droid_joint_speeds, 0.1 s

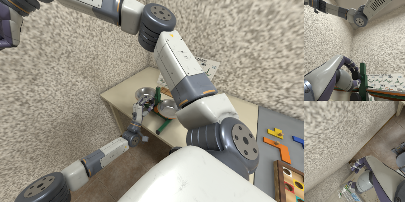R joints 118 24 -94 65 140 -59 118, 639 44 1373, 0 100 0, 39 0 -92, 32, tips 15 23 124, 24 71 125, 6 70 125, -10 40 66, -21 39 59. L joints 56 -14 -107 65 -98 -55 -171, 397 -369 1010, 3 -100 0, -44 -1 -90, 26, tips 15 -25 125, 25 -65 126, 6 -67 125, -10 -43 56, -22 -42 51. Torso joints 710. Base. Head -47 44. Camera 106 -61 1425, 49 -53 -69, -74 -68 0

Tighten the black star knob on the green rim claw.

[0.00, 0.00, 0.00, 0.00, 0.00, 0.00, 0.00, 0.66, 0.000, 0.000, 0.000, 0.000, 0.000, 0.000, 0.000, 0.000, 0.000, 0.000, 0.000, 0.000, 0.000, 0.000, 0.000, -0.09, 0.04, 0.13, 0.05, -0.04, 0.13, 0.00, 0.66, 0.000, 0.027, 0.002, 0.001, -0.023, 0.002, 0.000, -0.023, 0.001, 0.000, 0.000, 0.000, 0.000, 0.000, 0.000, 0.001, 0.000, 0.000, 0.00, 0.00, 0.00]
